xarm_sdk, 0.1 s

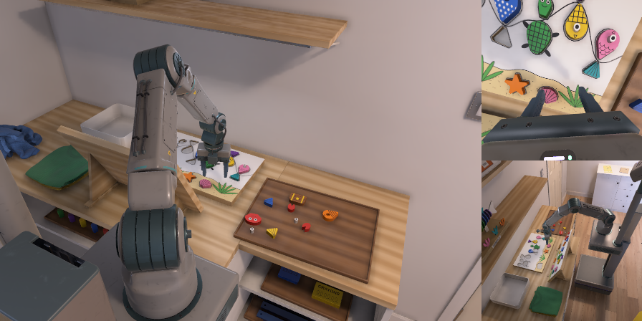R 596 182 69, 6 2 -100, 37 -93 1, 67. Base. Camera -262 -325 861, 73 34 -59, 44 -90 2
arm.set_servo_cartesian([595.8, 181.6, 68.5, 179.6, -3.5, 21.9])
arm.set_gripper_position(515)
base.move(0.0, 0.0, 0.0)

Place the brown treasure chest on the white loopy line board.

arm.set_servo_cartesian([611.7, 113.6, 68.4, 179.8, -2.5, 17.9])
base.move(-0.1, 0.0, 0.0)
